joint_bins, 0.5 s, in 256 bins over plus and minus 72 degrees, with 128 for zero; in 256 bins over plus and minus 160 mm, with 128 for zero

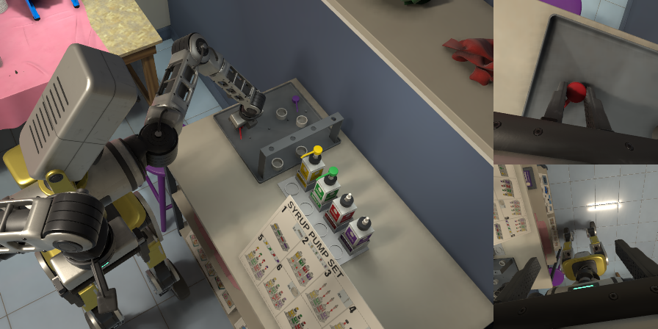R joints 161 4 -124 64 -19 107 -131, 340 -25 586, 0 0 -100, 0 -100 0, 110. L joints 78 133 -133 91 81 -53 141, -110 608 23, -34 2 -94, 4 100 0, 26. Torso joints 481. Base. Camera 642 -20 1302, -40 36 -84, 62 78 4

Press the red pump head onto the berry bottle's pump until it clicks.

128 128 128 128 128 128 128 255 116 134 145 139 131 122 124 0 128 128 128 128
